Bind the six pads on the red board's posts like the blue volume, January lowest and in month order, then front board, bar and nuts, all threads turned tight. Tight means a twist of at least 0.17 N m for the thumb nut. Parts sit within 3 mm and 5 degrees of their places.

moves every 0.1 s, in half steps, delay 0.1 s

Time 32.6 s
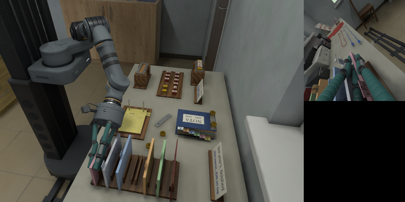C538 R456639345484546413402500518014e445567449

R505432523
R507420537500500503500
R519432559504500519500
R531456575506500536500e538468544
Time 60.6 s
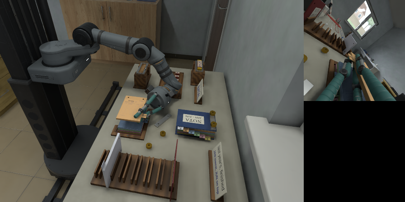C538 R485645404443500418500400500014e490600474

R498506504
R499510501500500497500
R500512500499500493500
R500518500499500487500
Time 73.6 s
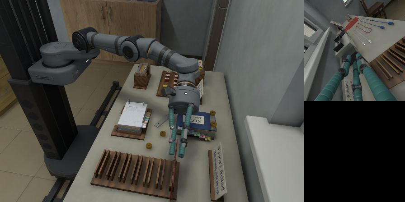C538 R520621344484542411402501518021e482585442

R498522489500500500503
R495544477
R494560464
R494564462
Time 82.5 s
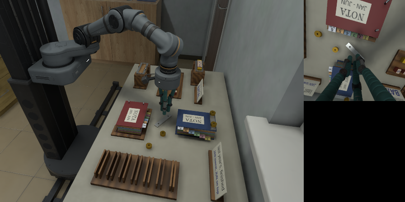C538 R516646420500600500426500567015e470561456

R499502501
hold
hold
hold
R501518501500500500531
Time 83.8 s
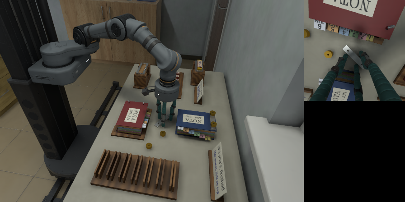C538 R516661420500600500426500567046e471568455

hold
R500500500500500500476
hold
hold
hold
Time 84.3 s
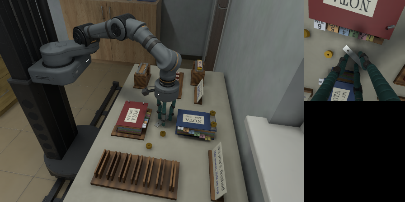C538 R516661420500600500426500567032e471568455

hold
hold
hold
hold
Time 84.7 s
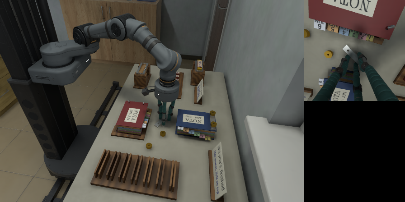C538 R516661420500600500426500567030e471568455

R500496500
R500478500
R497456503500502500500
R480432511500520500500e478462518
R458420517500542500500e461450528
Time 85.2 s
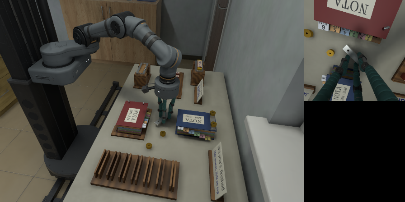C538 R515654421501600500428500569030e468563457

R428434531501562501500e440448545
R402458542501576501500e426446553
R392472546500582503500
R395478546501582504500
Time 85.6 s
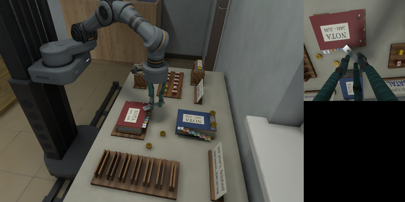C538 R498641428502600500469501595030e452550468

R419490537503570503500
R445506524503554503500
R473508512501530504500
R491504503500510503500
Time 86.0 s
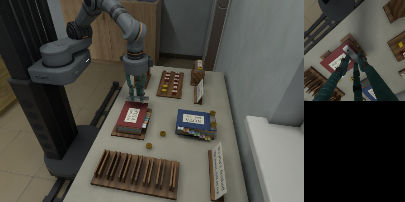C538 R484640434501600500513500599030e443546473

hold
hold
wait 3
R500498500
hold
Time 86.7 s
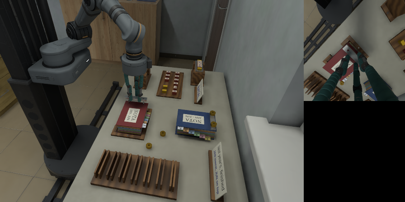C538 R482640435500600500517500598030e443545474

hold
hold
R501506499501500499500
R502512496503502500500
R500514497503502500500
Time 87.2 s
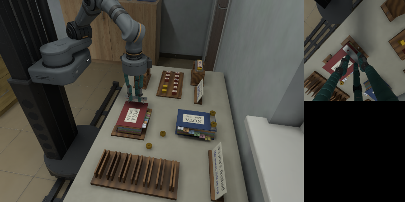C538 R483640435500600500517500599030e443546473

R500514500
R500514500
R500514500
hold
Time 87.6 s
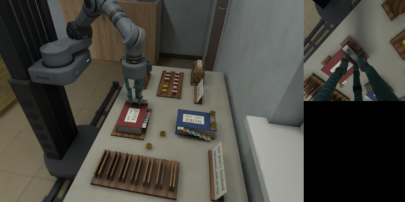C538 R483644434500600501518499598030e444548472

hold
hold
R500502500
R500506500
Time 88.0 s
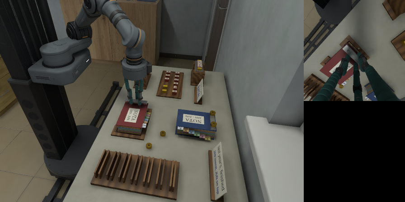C538 R483645434500600501518499598030e444548472

R500512500
R500518500
hold
hold
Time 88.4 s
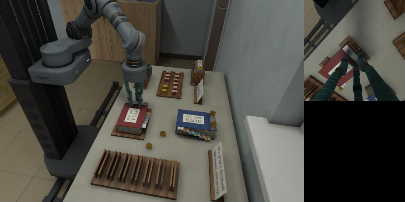C538 R483647434500600501518499598030e445549471

R501504501500500500511
hold
hold
hold
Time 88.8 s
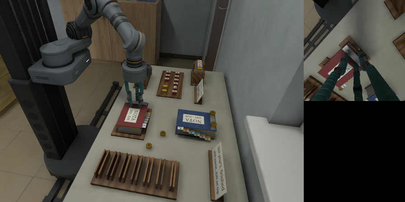C538 R483648434500600501518499598041e445549471

R501498499
R501476499e494494505
R506454495e494490505
R527452470
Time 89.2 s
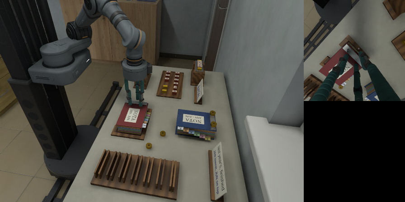C538 R483642434500600501518499598041e444548472

R552464441500496500500
R572484416500480500500
R583496404500462500500
R584502400500444500500
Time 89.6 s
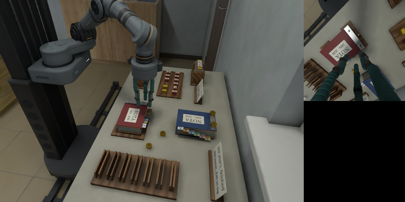C538 R497637418500600501503499600041e457553458

R581510402500430497500
R568534420499424496500
R549560444499426496500
R528568471499436496500
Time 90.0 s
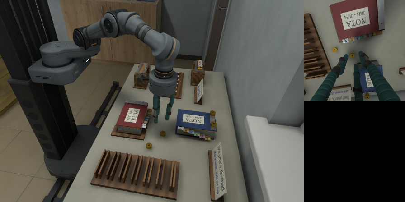C538 R511642402499600501457498590041e468561443

R512562489499450496500e507536490
R501536499500472497500
hold
hold
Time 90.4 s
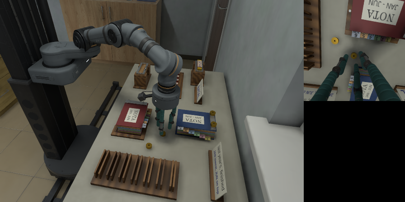C538 R513653400500600502432499574041e471568438

R501518499497500500500
R501536499
R501538499
R500528497
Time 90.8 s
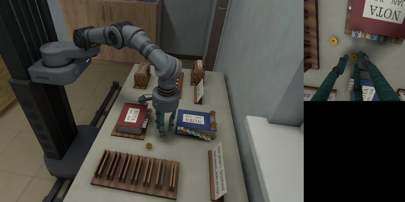C538 R513658399500600501432499573041e471571438

R500514500
hold
hold
R500500500
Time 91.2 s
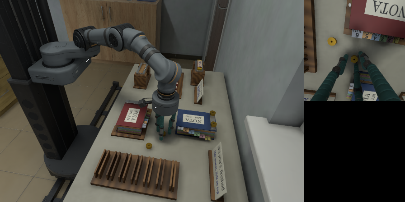C538 R513660399500600501432500574041e471572438

R500500500499500501473
hold
hold
hold
hold
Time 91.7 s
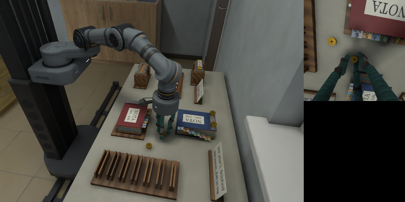C538 R513660399500600500432500574026e472572439

hold
hold
hold
R500496500
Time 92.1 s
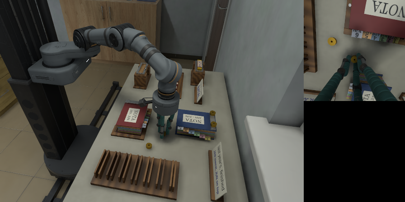C538 R513660399500600500432500574023e472572439

R500478500
R500456500500498500500
R499430499500490500500
R496412501500482500500
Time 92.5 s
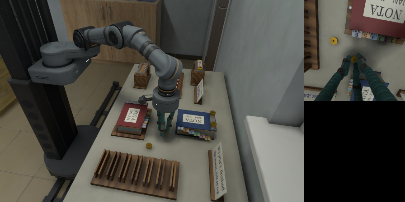C538 R513653400500600500431500572023e471567439

R487406512503474500500
R471414527501466501500e474440527
R447448552501462501500e457438557
R427480574501464501500e444438577
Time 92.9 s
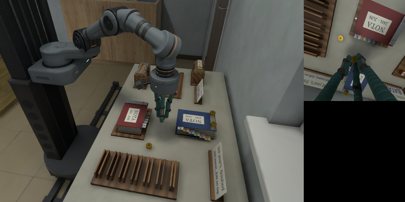C538 R509634403501600500417501555023e464553446

R416496583500464503500e440442583
R414502583500462503500e438452583
R414506583500462503500
R414506583501464504500
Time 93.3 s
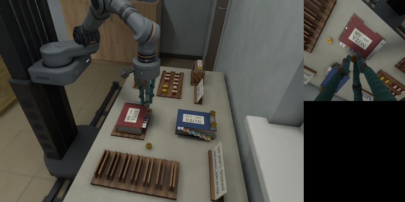C538 R491634421501600500405502530023e449541465

R421510576501464504500
R433518566503464503500
R459530541501470501500
R484536515501478501500
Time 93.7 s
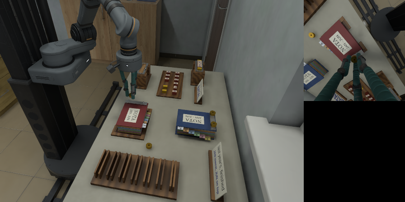C538 R475637436501600500400501503023e439535475

R497524503501488501500
R500508500
hold
hold
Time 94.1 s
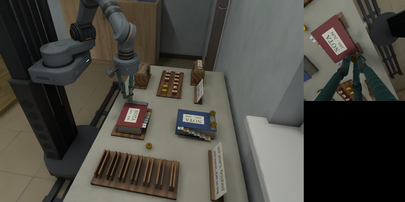C538 R474641437500600501400500496023e440536474

R500502500500492500500
R499504499499484501500
R499508499499484501500
R500512500500484500500
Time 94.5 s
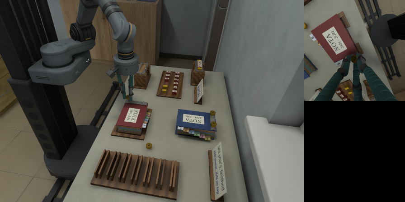C538 R474641437500600500401500488023e441536474

R500516500501488499500
R499516501500498500500
R499508501500540500500
R499504501500586500500
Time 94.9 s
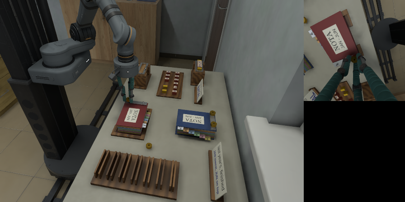C538 R474644437500600500401500486023e441537473

R500504500500606500500
R500504500500608500500
R500504500500608500500e496508504
R501504501500610500500
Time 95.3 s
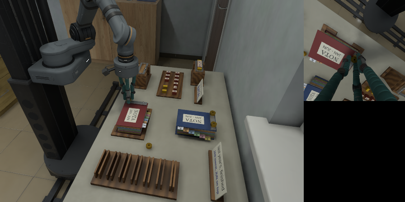C538 R474644437500600500414500551023e441537473

R501504501500610500500
R501504501500610500500
R501504501500610500500
R500504500499610499500
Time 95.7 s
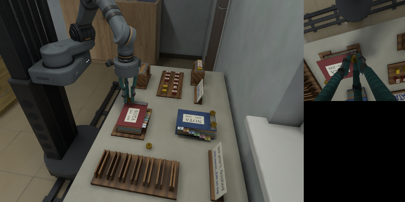C538 R474644437500600500479500598023e441538474

R500504500499610499500
R500504500500608500500e497510500
R501504499500608500500
R500504500499610499500
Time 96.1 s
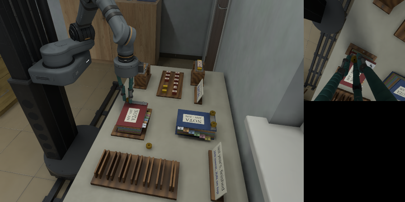C538 R474644437500600500565500576023e440539474

R501504499499610499500
R501504499500608500500
R501504499500608500500
R501504499500610500500
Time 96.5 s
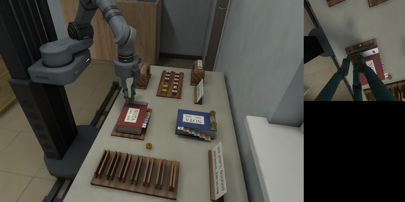C538 R474644437500600500600500503023e440539474

R500504500500610500500e496506504
R499504499499608499500
R499504499500608500500
R499504499500610500500
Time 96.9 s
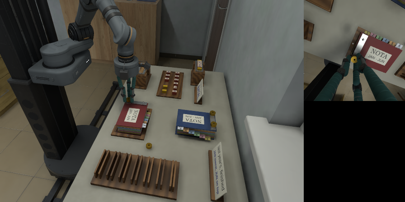C538 R474644437500600500571500429023e440540475

R499504499500610500500
R499504499500608500500
R499504499500608500500e496506501
R499504499500610500500
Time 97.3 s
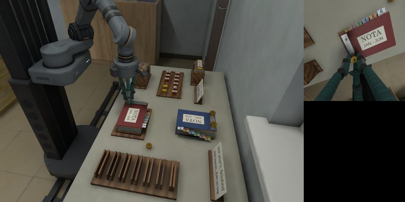C538 R474644437500600500506500400023e440540475

R499504499500610500500
R500504500500602500500
R500504500500562500500
R499504501500522500500
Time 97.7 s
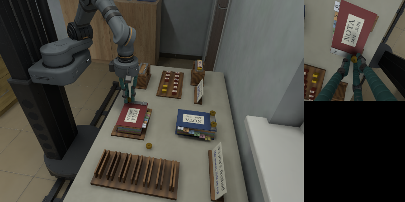C538 R474644437500600500429500430023e439541475

hold
hold
R500504500500488500510
R500504500500472500507
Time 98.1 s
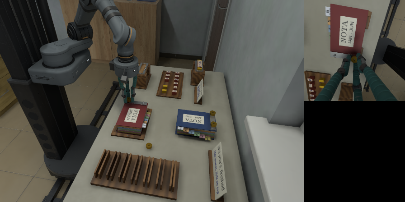C538 R474644437500600500426500433023e439541475

R500504500500440500500e497506500
R500498500500410500500
R499498501500396500500
R500500500500394500500
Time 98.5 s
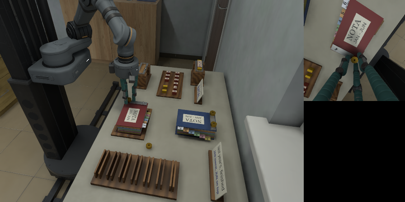C538 R474645437500600500470500405030e439541475

R501500499500394500500
R500500500500394500500
R500500500500394500500
R500500500500394500500e497502503
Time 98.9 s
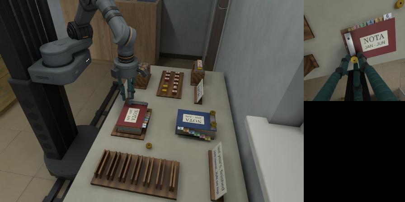C538 R474645437500600500549500413030e440540474

R500500500500396500500
R499498501500396500500
R500500500500394500500
R500500500500394500500
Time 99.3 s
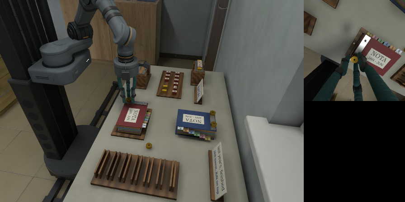C538 R474644437500600500597500475030e440540475

R501500499500394500500
R500500500501394501500
R500500500501394501500e499502501
R500500500500394500500
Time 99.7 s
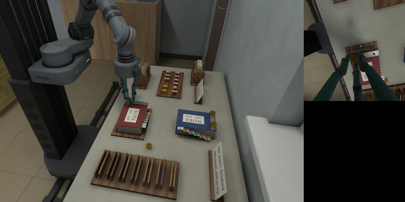C538 R474644437500600500585500553030e440539474

R499500501500394500500
R500500500500394500500
R500500497500394500500
R500500500501396501500
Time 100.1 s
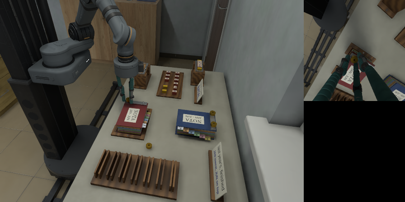C538 R474644437501600500521500598030e440538474

R500500500501396501500
R500500500500394500500e497500503
R500500500500394500500
R499500501500394500500
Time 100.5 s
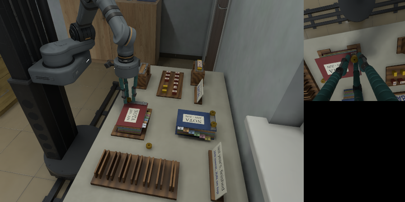C538 R474644437500600500444500583030e441538474

R501500499500394500500
R501500499500394500500
R500500500500394500500
R499500501500402500500
